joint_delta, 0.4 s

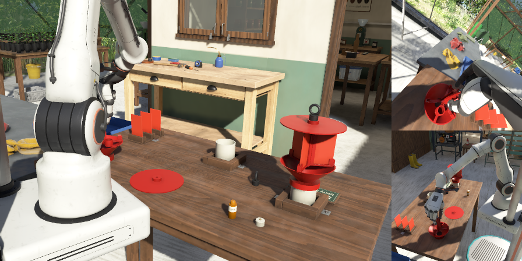R joints -46 15 113 41 49 -109, 337 482 1022, -1 5 -100, -24 97 5, 28, tips 22 32 177, 22 101 178, 9 62 105, -14 57 94, -30 56 85. Torso joints 577. Base. Camera -193 -709 1392, 60 74 -31, 78 -62 4

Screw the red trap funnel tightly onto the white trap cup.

R501500502504498496485t500513500i500488500m500500500r500500500l500500500 B500500500
